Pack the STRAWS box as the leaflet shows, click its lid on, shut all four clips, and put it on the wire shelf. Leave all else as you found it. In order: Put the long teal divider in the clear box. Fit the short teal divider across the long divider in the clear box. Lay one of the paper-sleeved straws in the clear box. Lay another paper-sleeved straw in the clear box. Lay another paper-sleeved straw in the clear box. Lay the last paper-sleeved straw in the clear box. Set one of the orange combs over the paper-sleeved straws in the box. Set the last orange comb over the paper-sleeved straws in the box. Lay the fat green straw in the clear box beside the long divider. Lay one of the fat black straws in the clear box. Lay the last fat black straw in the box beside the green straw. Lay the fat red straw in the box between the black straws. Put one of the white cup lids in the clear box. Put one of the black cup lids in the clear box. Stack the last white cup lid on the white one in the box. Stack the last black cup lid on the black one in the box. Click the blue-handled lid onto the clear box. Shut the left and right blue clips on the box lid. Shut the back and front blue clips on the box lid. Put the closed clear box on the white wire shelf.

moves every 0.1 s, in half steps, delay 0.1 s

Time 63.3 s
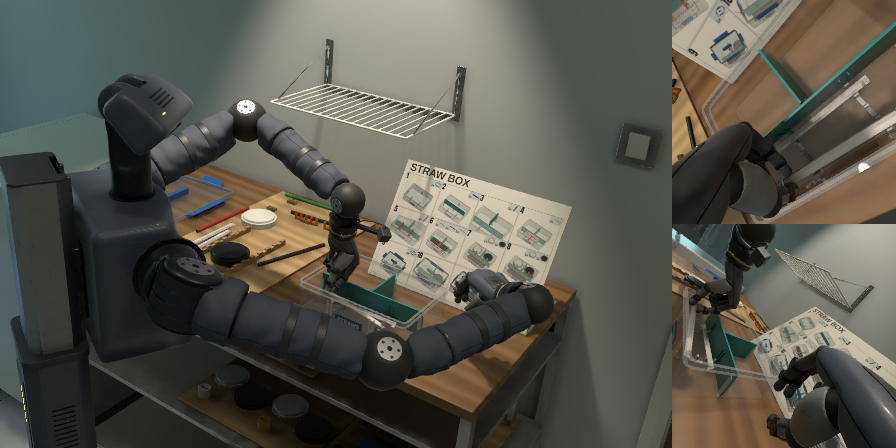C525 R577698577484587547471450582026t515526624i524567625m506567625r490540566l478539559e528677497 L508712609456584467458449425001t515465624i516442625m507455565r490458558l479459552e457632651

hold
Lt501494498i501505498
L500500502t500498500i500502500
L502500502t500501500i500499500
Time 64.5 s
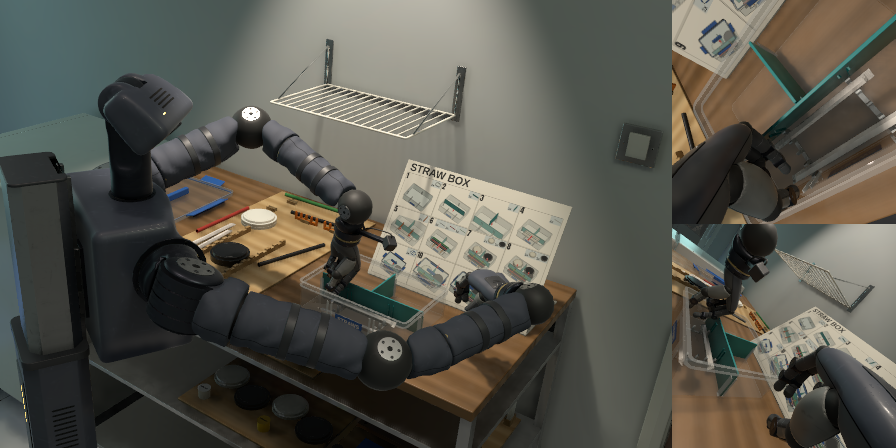C525 R576698577484587547470450581026t515526624i524567625m506567625r490540566l478539559e528677497 L509712609453582468461448424008t515470624i515438626m507455566r490458559l478459553e458633650

L507464507t500501500m500500502r500500502l500501501
L499454506500502500500t500499500i500502500m499501509r500502507l500502506
L484448518500512496500t500497500i500501500m499501505r500501504l500501504e470464517
L470450537499524490500e450460539
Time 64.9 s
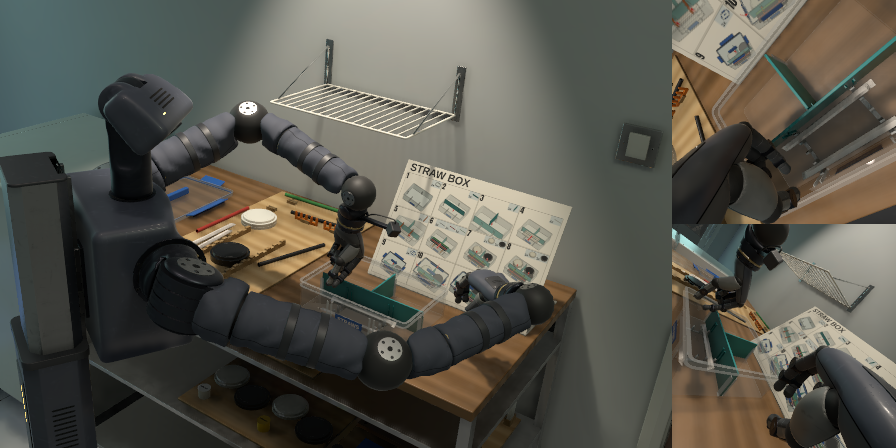C525 R577698577484587547471450581026t515526624i524567625m506567625r490540566l478539559e528677497 L508703611453583470458449425007t515469624i515439626m506457572r490460564l478461558e455628651

L458464554498530486500m500500502r500500502l500500502e433472559
L449482565496532485500e422486568
L442494574497534488500
L437498580497534488500
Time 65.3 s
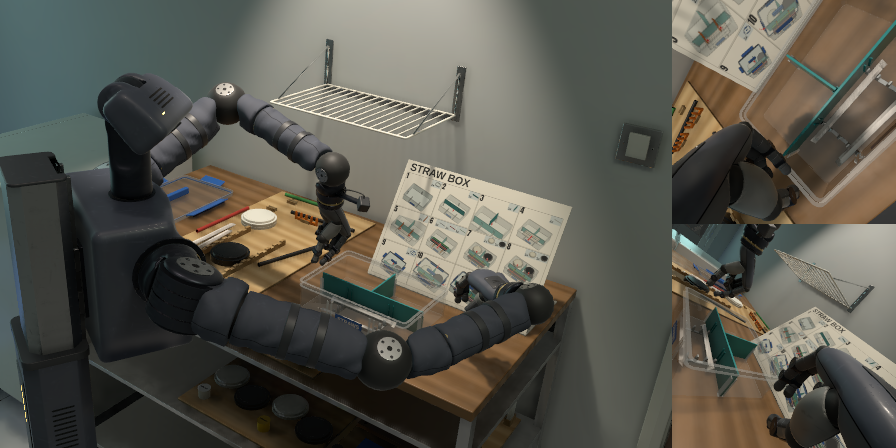C525 R576698577484587547470450581026t515526624i524567625m506567625r490540566l478539559e528677497 L498698626456587479436453439005t515468624i515439626m506457574r490460566l478461560e438624666

L435498582498534486500l501500500
L433500583498536486500e381520562
L432500585498536486500e374528553
L432498585496534485500e371538542
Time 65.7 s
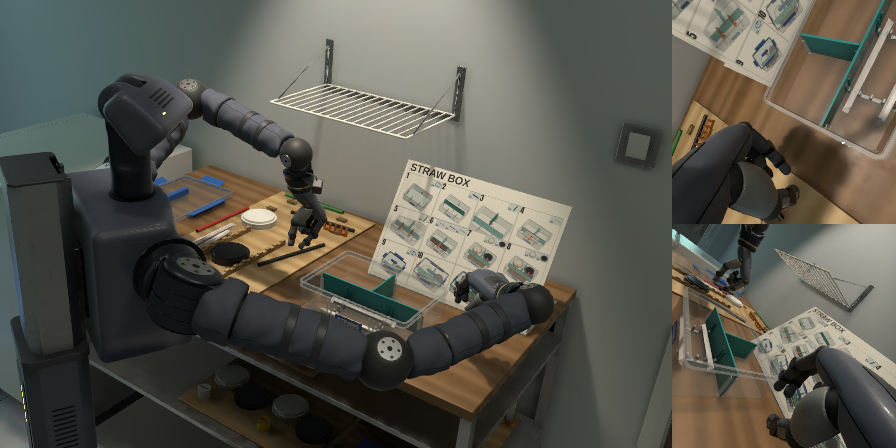C525 R576698577484587547470450581026t515526624i524567625m506567625r490540566l478539559e528677497 L482698647463592489416461463005t515468624i515439626m506457574r490460566l479461560e412629680

L433498583495534487500
L433500583497534488500
L435500583498534486500
L434498585498534486500
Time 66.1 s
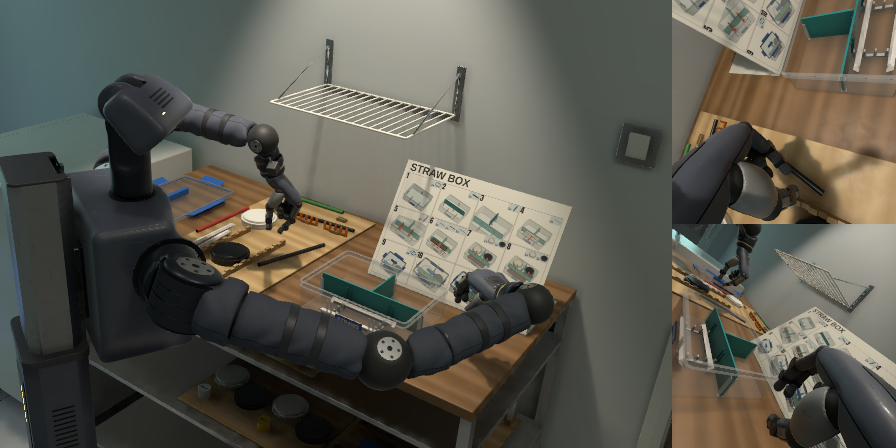C525 R576698577484587547470450581026t515526624i524567625m506567625r490540566l478539559e528677497 L469698663470595494406469484005t515468624i515439626m506457574r490460566l479461560e384641685

L432498585498534486500
L432500585498536486500
L432500585497536488500
L434500585499536488500
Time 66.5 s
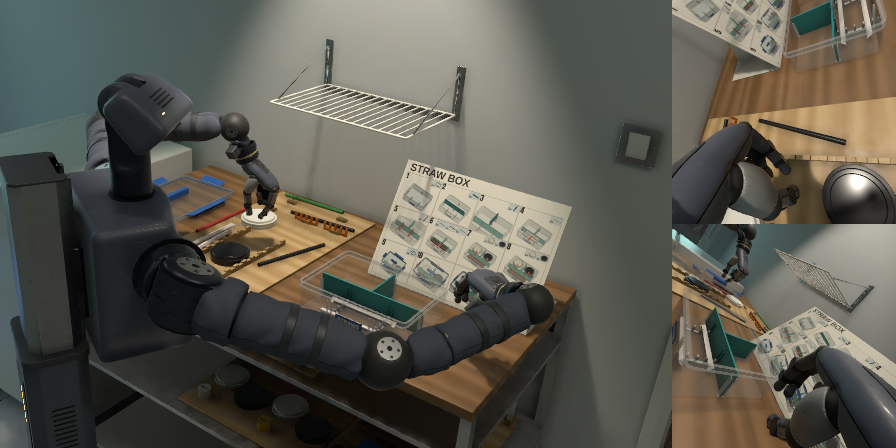C525 R576698577484587547470450581026t515526624i524567625m506567625r490540566l478539559e528677497 L455698682479598499403480510005t515468624i515439626m506457574r490460566l479461560e363653681

L435502583500536486500
L437506580498536486500
L444516570498534486500
L455528560498534486500
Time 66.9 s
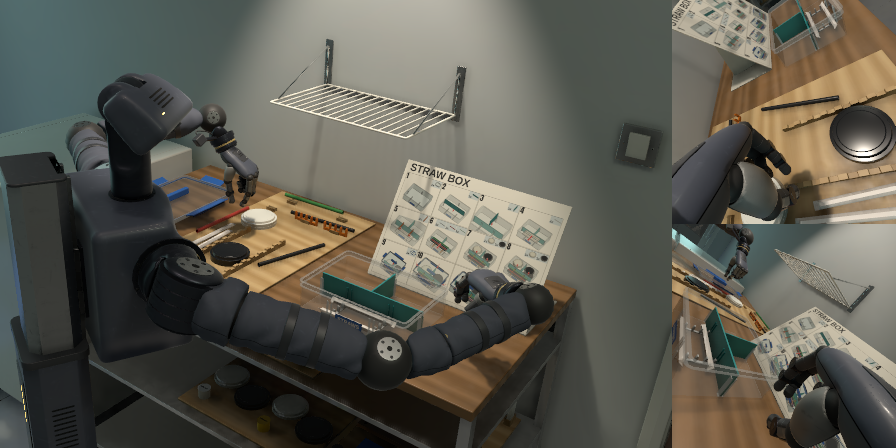C525 R576698577484587547470450581026t515526624i524567625m506567625r490540566l478539559e528677497 L441701701492600500408493538005t515468624i515439626m506457574r490460566l479461560e355658678

L467546543497534488500
L477558530499530490500
L486556515501520492500
L496540504500510496500
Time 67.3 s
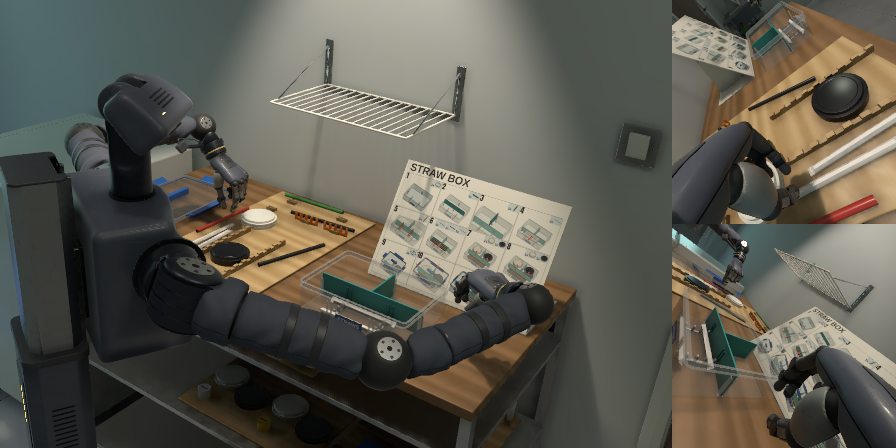C525 R576698577484587547471450582026t515526624i524567625m506567625r490540566l478539559e528677497 L437711707499600500416499554005t515468624i515439626m506457574r490460566l479461560e355658678

L500520500
L500506500500502500500
hold
hold
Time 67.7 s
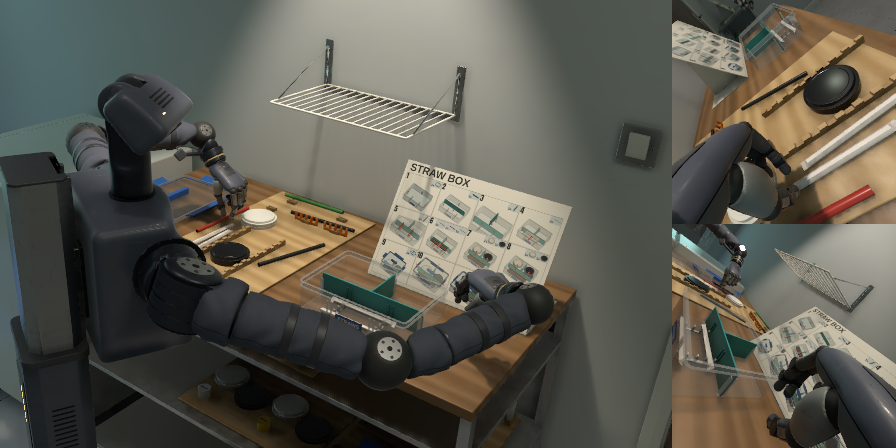C525 R576698577484587547470450581026t515526624i524567625m506567625r490540566l478539559e528677497 L437714707500600500417500556005t515468624i515439626m506457574r490460566l479461560e356658678

L504510502
L508522505
L505528507
L504526504
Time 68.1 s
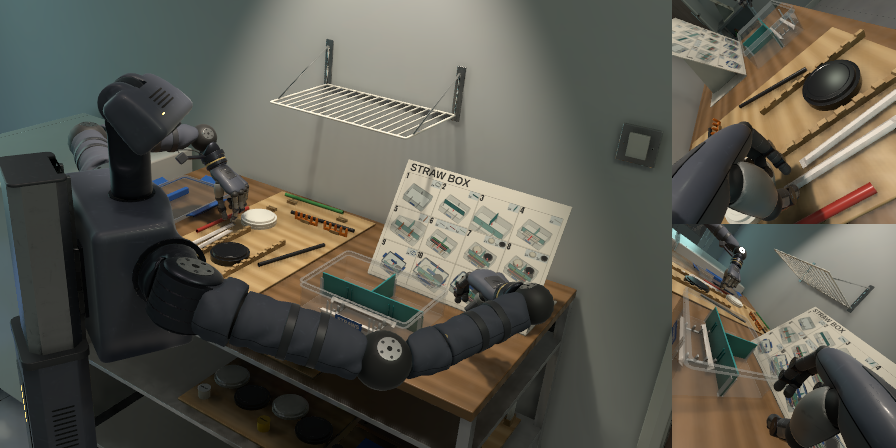C525 R576698577484587547471450581026t515526624i524567625m506567625r490540566l478539559e528677497 L438718708500600500417500556005t515468624i515439626m506457574r490460566l479461560e357658679

L502522502502500498500
L500518500
L500510500
L500504500
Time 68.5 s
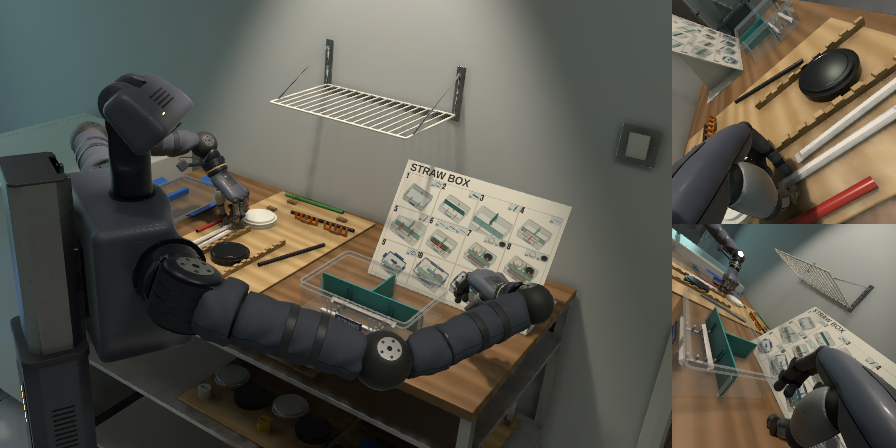C525 R576698577484587547470450581026t515526624i524567625m506567625r490540566l478539559e528677497 L439721708501600501417500556005t515468624i515440626m506457574r490460566l479461560e358658679

hold
Lt500496500i500504500
Lt500495500i501505500
Lt500495500i501506500
Lt500498499i500503499
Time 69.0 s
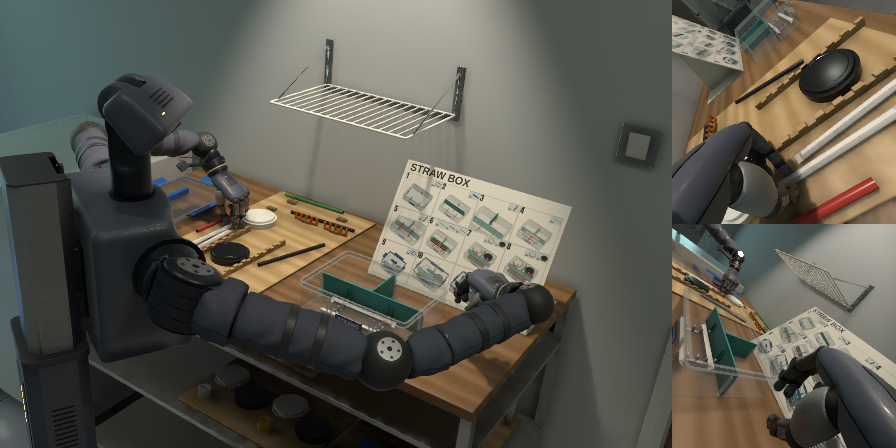C525 R576698577484587547471450581026t515526624i524567625m506567625r490540566l478539559e528677497 L439721708501600501417500556002t515465625i516441626m506457574r490460566l479461560e358658679

Lt501494498i501507497m500500499r500500499l500500499
Lt501492497i501509496m500500497r500500497l500500497
hold
L498504500500500502500i501509498m500500497r500500497
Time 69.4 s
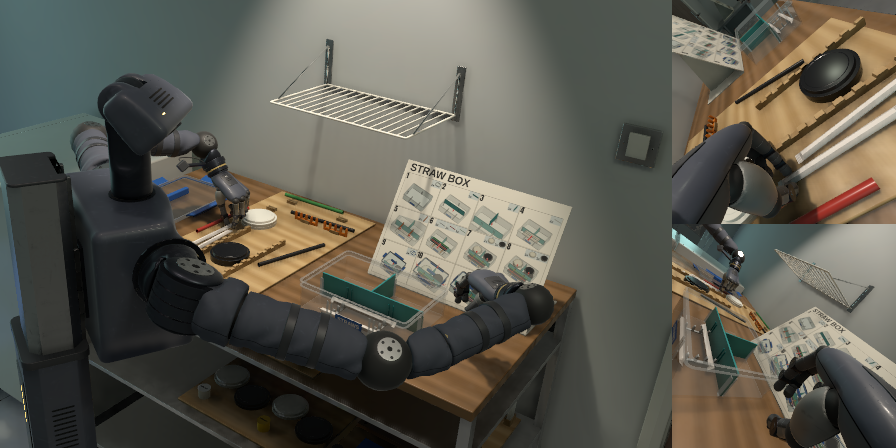C525 R576698577484587547471450581026t515526624i524567625m506567625r490540566l478539559e528677497 L439721708501600500417500556000t515464624i516442626m506456572r490460564l479461558e358658679

Lm500500497r500500497l501500498
Lm500500497l501499498
Lm500500497r500500497l500499498
Lm500500497l500500498
